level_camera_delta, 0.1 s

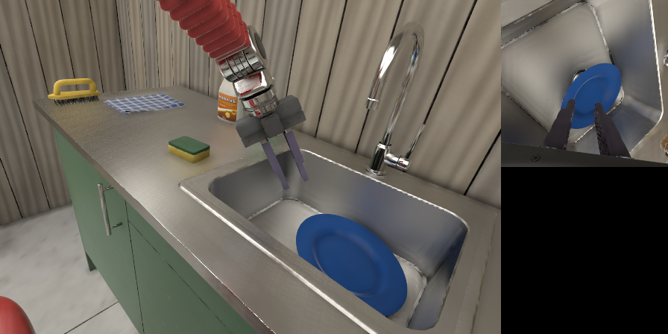R 125 294 513, 50 87 -4, 86 -49 13, 33. Camera 1243, 5 47 88, 99 -10 0

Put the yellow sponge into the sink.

R468474516497484510540
